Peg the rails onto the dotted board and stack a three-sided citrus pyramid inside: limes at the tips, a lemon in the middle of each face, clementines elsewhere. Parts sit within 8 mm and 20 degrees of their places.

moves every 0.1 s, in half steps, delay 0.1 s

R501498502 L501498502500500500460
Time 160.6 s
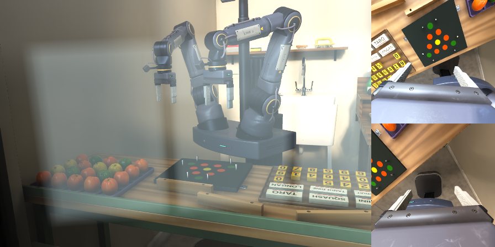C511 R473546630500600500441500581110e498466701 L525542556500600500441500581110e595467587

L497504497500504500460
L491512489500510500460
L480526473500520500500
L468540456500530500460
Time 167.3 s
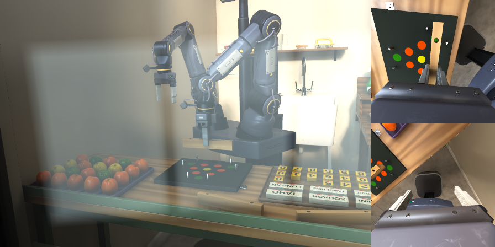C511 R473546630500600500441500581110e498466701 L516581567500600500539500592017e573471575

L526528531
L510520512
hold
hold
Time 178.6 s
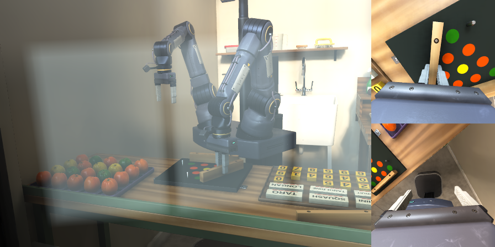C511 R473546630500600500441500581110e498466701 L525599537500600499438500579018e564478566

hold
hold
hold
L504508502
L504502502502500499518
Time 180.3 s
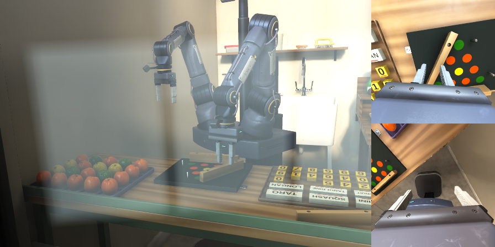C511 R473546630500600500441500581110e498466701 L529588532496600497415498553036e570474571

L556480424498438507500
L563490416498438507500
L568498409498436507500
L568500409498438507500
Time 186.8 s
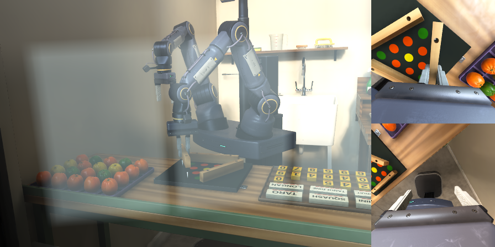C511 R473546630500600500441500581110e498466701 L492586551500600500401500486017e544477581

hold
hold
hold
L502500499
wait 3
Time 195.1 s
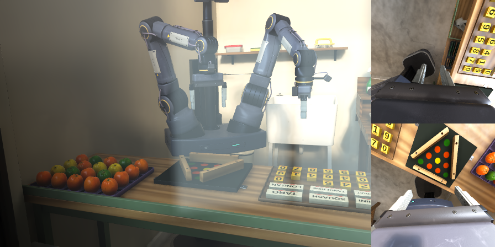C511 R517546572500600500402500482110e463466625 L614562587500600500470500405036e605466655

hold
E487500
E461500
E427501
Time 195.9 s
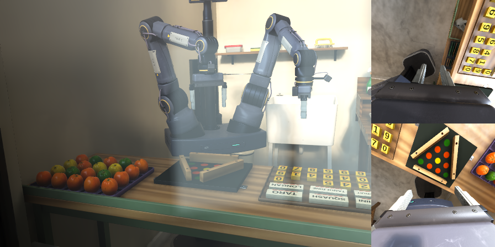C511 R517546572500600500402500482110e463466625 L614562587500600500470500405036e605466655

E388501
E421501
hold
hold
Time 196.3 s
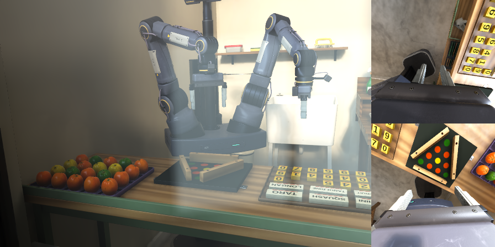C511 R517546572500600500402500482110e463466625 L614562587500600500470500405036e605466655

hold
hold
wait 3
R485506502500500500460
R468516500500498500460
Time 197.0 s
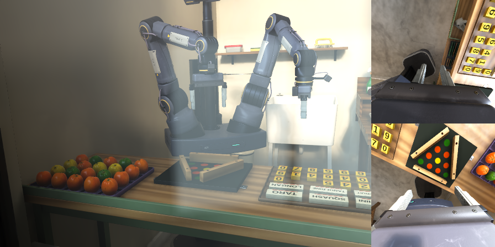C511 R517546572500600500402500482110e463466625 L614562587500600500470500405036e605466655

R441528497500498500460
R419538495500498500460
R400548495500498500468
R387554495500496500500
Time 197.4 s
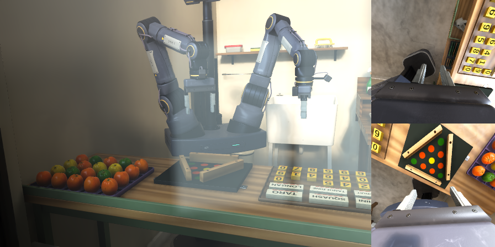C511 R507551571500600500402500481079e459466628 L614562587500600500470500405036e605466655

R384556495500496500500
R386554494498496501500
R386556494498496501500
R384556495500496500500
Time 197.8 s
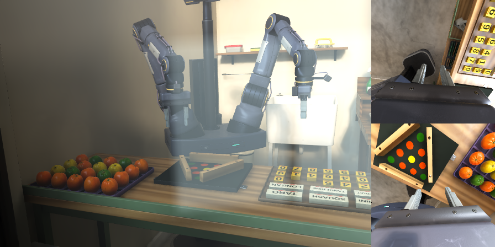C511 R483563570500600500402500478062e455467632 L614562587500600500470500405036e605466655

R384556495500496500500
R384556495498496501500
R386556494498496501500
R388552493499496503500
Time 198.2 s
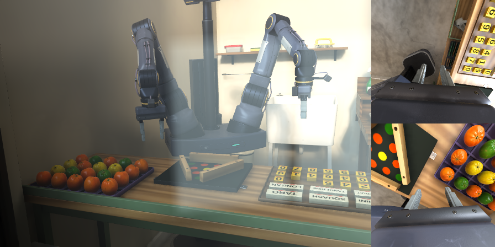C511 R459575568501600500403501475062e454468629 L614562587500600500470500405036e605466655

R399548493499496503500
R415540496
R442528499500498500500
R465516499
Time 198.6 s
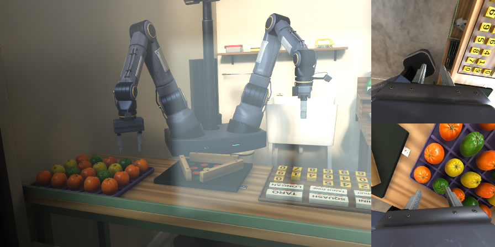C511 R438585567500600500404500473062e454470619 L614562586500600500470500405036e605466655

R484506500498498501500
hold
hold
hold
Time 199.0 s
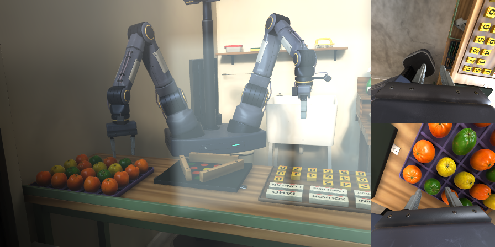C511 R433588566500600500404500472062e452471616 L614562587500600500470500405036e605466655

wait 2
R501498502
hold
R503498501
hold
R501498502
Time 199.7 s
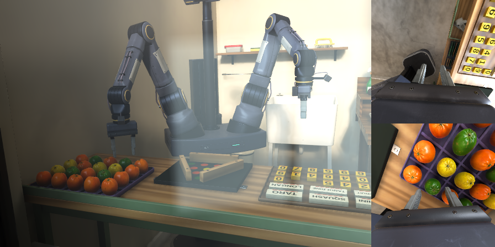C511 R434588566500600500404500472062e453471616 L614562587500600500470500405036e605466655

hold
R500504504
R500518504
R500530504
R500538504
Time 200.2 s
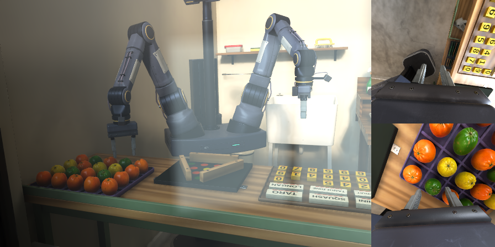C511 R434589567500600500404500472062e452472615 L614562587500600500470500405036e605466655

R500538504500500500496
R500532504
R501520502
R501508502
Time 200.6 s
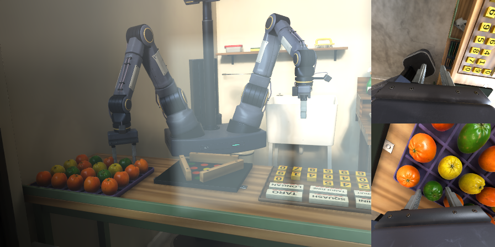C511 R434597567500600500404500472061e452475609 L614562586500600500470500405036e605466655

R501500502500500500496
hold
R501498502500500500496
hold
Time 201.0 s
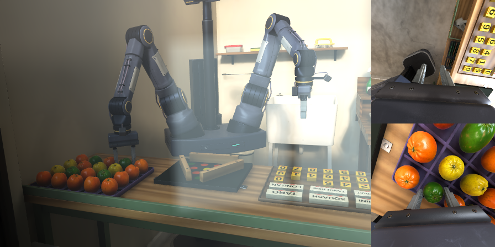C511 R434598567500600500404500472054e452475608 L614562587500600500470500405036e605466655

hold
R499486503500500500496
R501470502
R507446501500502500500
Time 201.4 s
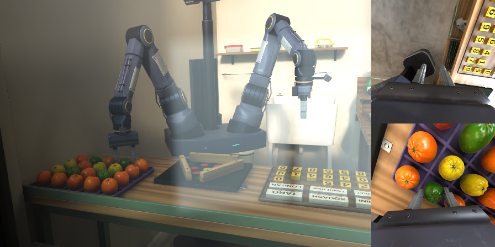C511 R434597567500600500404500472052e452475609 L614562586500600500470500405036e605466655

R522432499500504500500
R558434497500504500506
R594450495500506500500
R619472490
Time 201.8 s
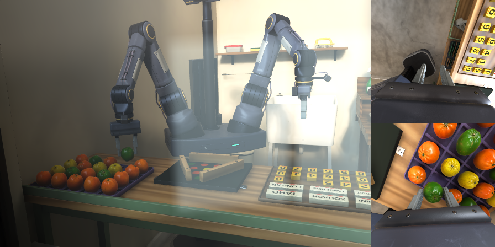C511 R439585566500600500403500474051e454470619 L613562587500600500470500405036e605466655

R623490490500504500500
R625500489500504500500
R626502491499506498500
R626502491499506498500
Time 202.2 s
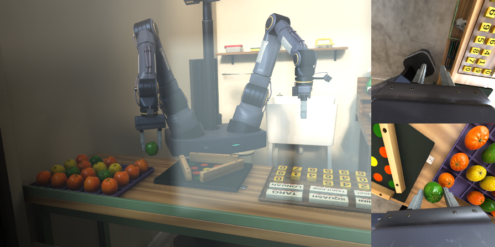C511 R464582564499600500403499477051e458469619 L614562586500600500470500405036e605466655

R624502492
R626502491500504500500e561502461
R625500489499506498500e569504463
R628500490499506498500
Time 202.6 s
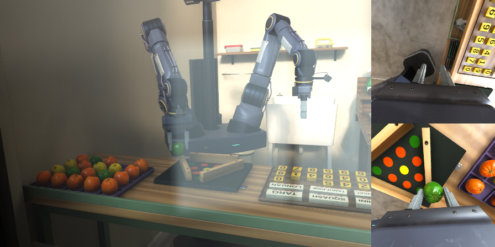C511 R490583562499600500402499480051e468469612 L614562586500600500470500405036e605466655

R625500489501504497500
R625502489499504498500
R623504490499504498500
R608514492500504500500
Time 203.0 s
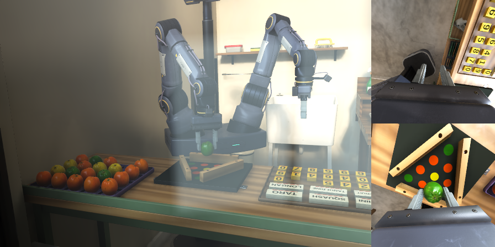C511 R517583559500600500401500484051e483471605 L614562587500600500470500405036e605466655

R590526492500504500500
R557538495
R522540499
R503536501
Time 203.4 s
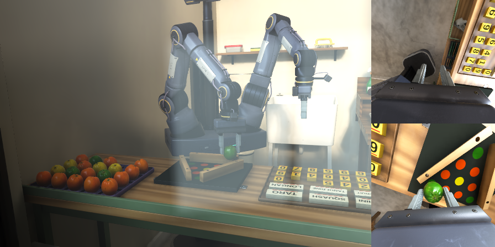C511 R536589557499600500401499486051e498476599 L614562587500600500470500405036e605466655

R497528502
R497516502
hold
hold
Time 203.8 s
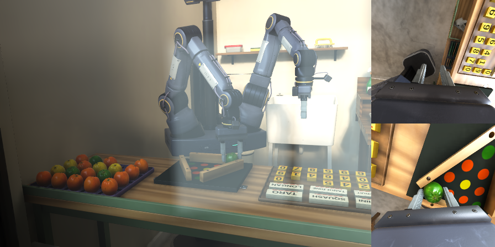C511 R536595557500600500401500486051e501478596 L614562587500600500470500405036e605466655

hold
hold
hold
R497498502
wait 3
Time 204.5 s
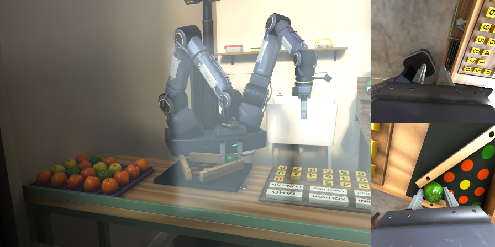C511 R536595557500600500401500486051e500478596 L614562587500600500470500405036e605466655

R498498501500500500511
hold
hold
hold
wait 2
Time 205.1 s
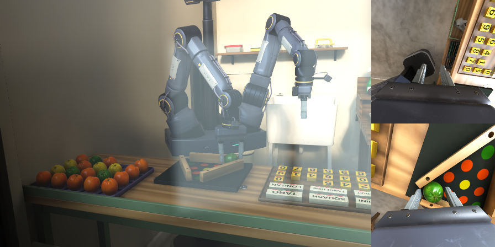C511 R536595557500600500401500486062e500478596 L614562587500600500470500405036e605466655

R498490501
R497470502
R480454502499502498500
R449444504499506498500
R413456506500512500500
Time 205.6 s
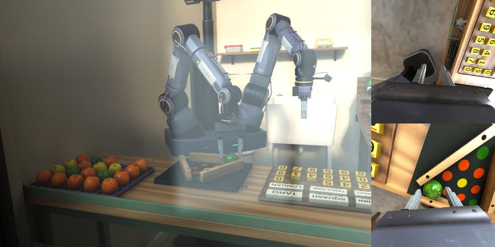C511 R535590557500600500401500487062e497476599 L614562587500600500470500405036e605466655

R386478505500514500500
R372498506500516500500
R365504505500516500500
R370506505501516502500
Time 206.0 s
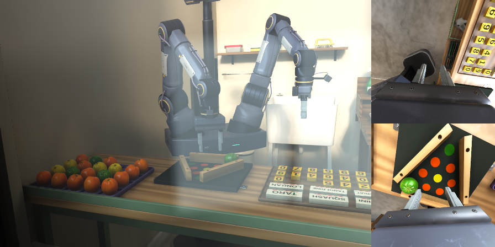C511 R513584558500600500400500496062e482471605 L614562587500600500470500405036e605466655

R368506506501516502500
R368506506500516500500
R368506506500516500500
R370506505500518500500
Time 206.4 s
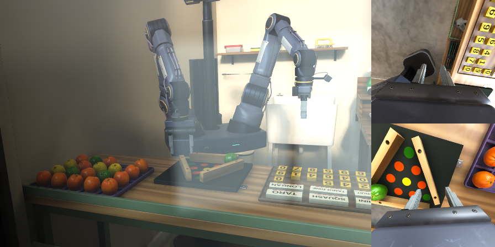C511 R490586559500600500400500506062e469470609 L614562587500600500470500405036e605466655

R374504505501516502500
R384504506499514503500
R402504505498512501500
R431502505500510500500
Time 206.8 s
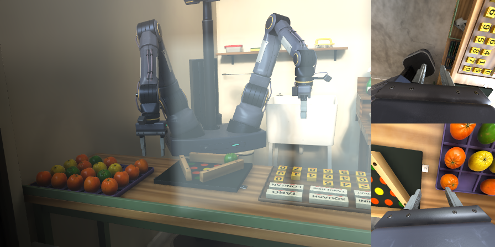C511 R460587560500600500402500519062e461470612 L614562587500600500470500405036e605466655

R457500501
R479500500
hold
R499498503
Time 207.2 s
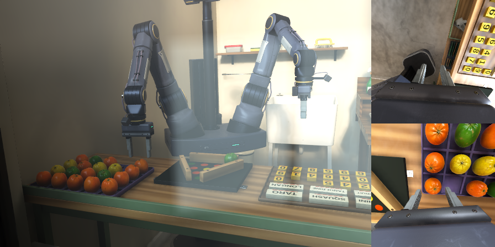C511 R449588560501600500403500523062e458471612 L614562586500600500470500405036e605466655

hold
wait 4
R503500501
hold
hold
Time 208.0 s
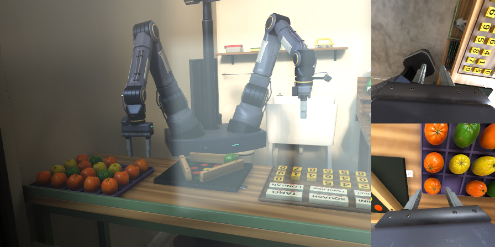C511 R449588560500600500403500523062e458471612 L614562587500600500470500405036e605466655

R501498502
hold
R501500502
R502516503500502500500
R502532503500502500496
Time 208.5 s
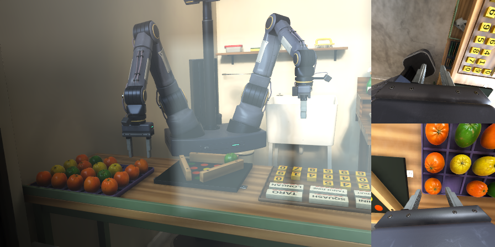C511 R450588560500600500403500523062e458471612 L614562587500600500470500405036e605466655

R500538504
R499534503
R499520503
R501506502498500501496
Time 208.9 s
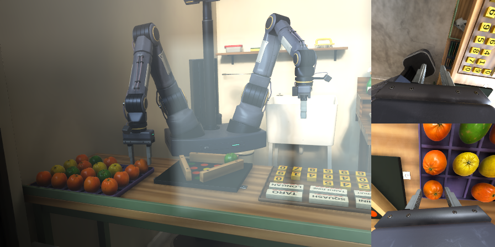C511 R450596560500600501403500524058e459474606 L614562586500600500470500405036e605466655

hold
R501498502500500500496
hold
hold
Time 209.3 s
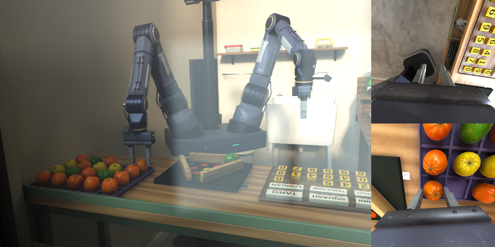C511 R450596560500600500403500524053e459474605 L614562587500600500470500405036e605466655

R499486503500500500496
R501468502
R513444499498502501500
R533430497498504501496
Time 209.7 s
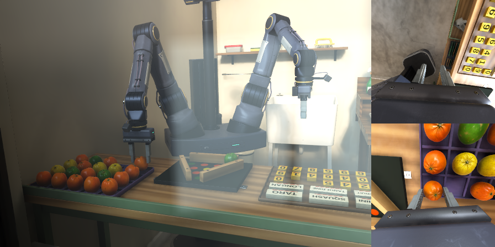C511 R450592560500600500403500524051e459473608 L614562586500600500470500405036e605466655

R568432491500506500500
R600450487500506500500
R624466483500506500500
R629478484502506499500
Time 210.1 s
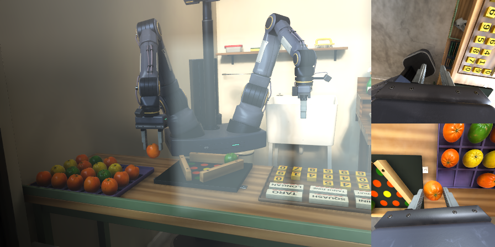C511 R466580558499600500404500528051e461469616 L614562587500600500470500405036e605466655

R628484482501508497500
R632488480499508498500
R633492482500506500500
R631496483500506500500
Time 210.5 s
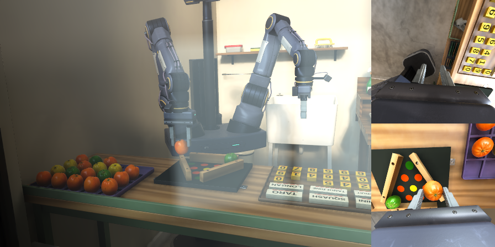C511 R493577554500600500406500533051e470469611 L614562587500600500470500405036e605466655

R628502482499506498500
R619510483499506498500
R594528488499504498500
R567546492e565526468
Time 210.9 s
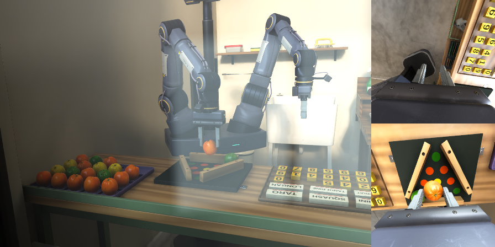C511 R519578550500600500407499537051e485471604 L614562587500600500470500405036e605466655

R532552496499502498500e546524472
R512550498e529522474
R500542500
R499530503
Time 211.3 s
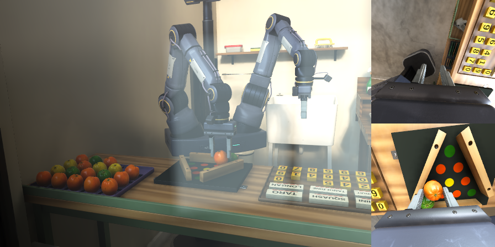C511 R526589549500600500408500538051e495476598 L614562587500600500470500405036e605466655

R499516503
hold
hold
hold
hold
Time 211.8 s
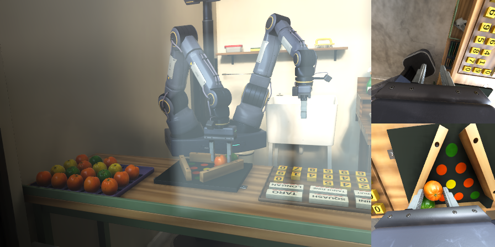C511 R526592549500600500408500538051e497478596 L614562587500600500470500405036e605466655

R497498502
hold
hold
hold
R498500501500500500511
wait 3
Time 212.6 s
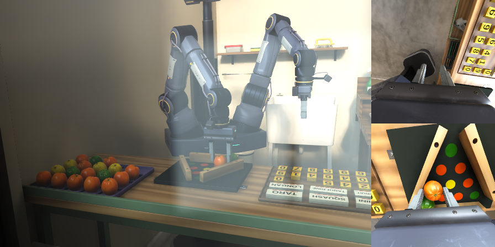C511 R525592549500600500407500538051e496478596 L614562587500600500470500405036e605466655

hold
hold
R497490502
R494474501
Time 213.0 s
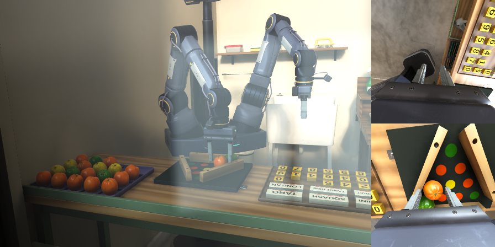C511 R525592549500600500407500538062e496478596 L614562587500600500470500405036e605466655

R475460500500494500500
R443458498500486500500
R410470496500478500500
R387488495500474500500
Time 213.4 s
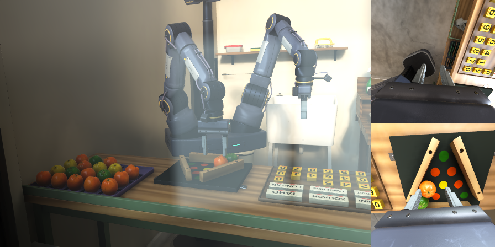C511 R518585548500600500405500532062e491475599 L614562587500600500470500405036e605466655

R378500496500472500500
R375506495500472500500
R374506493498472501500
R377506494498472501500
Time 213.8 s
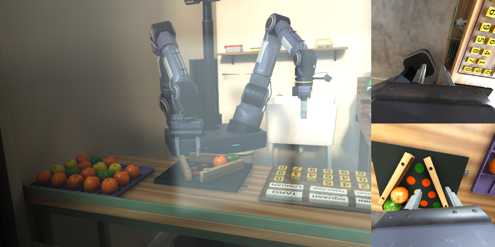C511 R493585547501600500401501513062e476473601 L614562587500600500470500405036e605466655

R377504494501470502500
R380504495501470502500
R379504493500472500500
R381504494498472501500
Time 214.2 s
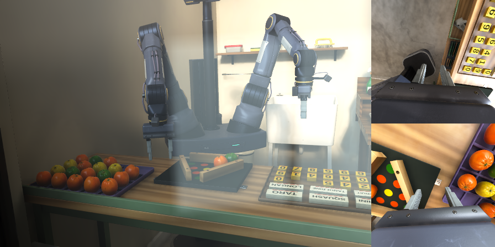C511 R467586545500600500400500491062e464474603 L614562587500600500470500405036e605466655

R394504496498474501500
R411504498500478500500
R439502498500486500500
R461502499501492502500
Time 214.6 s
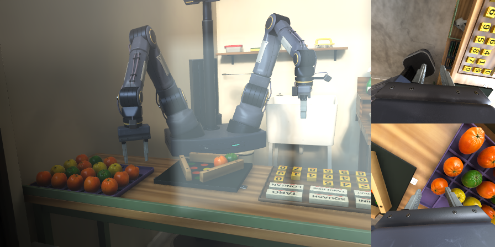C511 R447587544501600500403501475062e455477603 L614562587500600500470500405036e605466655

R482500501499496503500
hold
hold
R501498502500500500500
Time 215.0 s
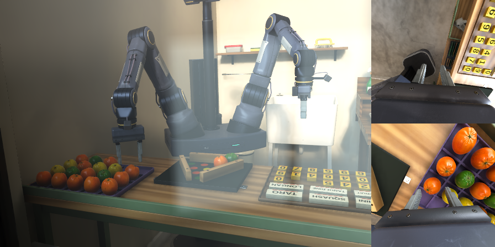C511 R443588544500600500404500472062e454477602 L614562587500600500470500405036e605466655

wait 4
R503498501
hold
hold
hold
